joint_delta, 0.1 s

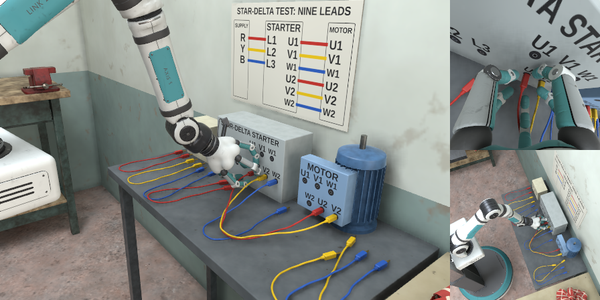R joints 2 46 115 22 -33 101, 697 -70 70, 74 -23 -63, -47 -84 -26, 45, tips 0 -30 147, 32 -10 147, 18 25 147, -18 25 147, -29 -10 147. Torso joints 718. Base. Camera -56 -674 493, 69 63 -35, 68 -74 0

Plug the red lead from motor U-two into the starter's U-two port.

R498487520499495503499t500502500i501499501m499499500r501498500l502500500 B500500500
